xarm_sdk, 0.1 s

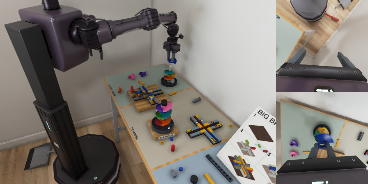R 626 -364 194, 0 0 -100, -19 -98 0, 28. L 460 219 131, 0 0 -100, 0 100 0, 110. Base. Camera -476 -886 797, 65 48 -59, 58 -81 -2
right.set_servo_cartesian([625.7, -364.1, 194.3, 180.0, -0.2, -11.1])
right.set_gripper_position(213)
left.set_servo_cartesian([459.9, 219.2, 131.0, -180.0, -0.1, -180.0])
left.set_gripper_position(850)
base.move(0.0, 0.0, 0.0)

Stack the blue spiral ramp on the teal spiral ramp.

right.set_servo_cartesian([626.2, -364.3, 192.4, 180.0, -0.1, -11.1])
right.set_gripper_position(175)
left.set_servo_cartesian([460.0, 219.4, 131.0, -179.9, -0.1, -179.9])
